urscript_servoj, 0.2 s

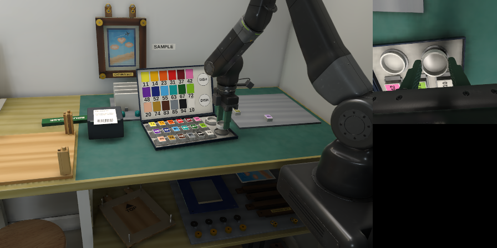R joints -28 50 92 -1 38 112, 515 166 845, 0 -1 -100, -99 -11 0, 46. Torso joints 487. Base. Camera -512 598 1382, 86 -25 -45, -25 -97 5
servoj([-0.4857, 0.8684, 1.6077, -0.0095, 0.6701, 1.9578])
rq_move(148)
set_torso([0.487])
set_base([0.000, 0.000, 0.0000])

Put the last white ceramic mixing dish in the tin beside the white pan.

servoj([-0.4905, 0.8700, 1.6068, -0.0028, 0.6682, 1.9573])
rq_move(154)
set_base([0.000, 0.000, 0.0001])
